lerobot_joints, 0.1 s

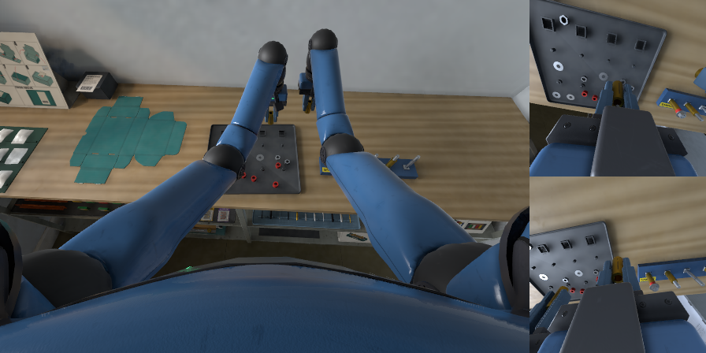R joints -4 52 60 0 -112 4, 696 -171 179, -1 -1 -100, 0 -100 1, 20. L joints -24 52 60 0 -112 24, 644 -30 178, 0 0 -100, 0 -100 0, 20. Torso joints 649. Base. Camera 97 2 756, 47 -1 -88, -2 -100 0
{"right_j1.pos": -4.0, "right_j2.pos": 52.1, "right_j3.pos": 59.6, "right_j4.pos": -0.2, "right_j5.pos": -112.1, "right_j6.pos": 3.8, "right_grip.pos": 21, "left_j1.pos": -23.7, "left_j2.pos": 51.7, "left_j3.pos": 60.3, "left_j4.pos": 0.1, "left_j5.pos": -112.1, "left_j6.pos": 23.8, "left_grip.pos": 21, "t1.pos": 649.2, "forward.pos": 0.0, "left.pos": 0.0, "turn_left.pos": 0.0}

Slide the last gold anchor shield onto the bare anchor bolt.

{"right_j1.pos": -4.0, "right_j2.pos": 51.8, "right_j3.pos": 60.5, "right_j4.pos": -0.1, "right_j5.pos": -112.5, "right_j6.pos": 3.8, "right_grip.pos": 0, "left_j1.pos": -23.8, "left_j2.pos": 51.4, "left_j3.pos": 61.1, "left_j4.pos": -0.1, "left_j5.pos": -112.6, "left_j6.pos": 23.8, "left_grip.pos": 0, "t1.pos": 649.2, "forward.pos": -6.6, "left.pos": -34.4, "turn_left.pos": -6.0}
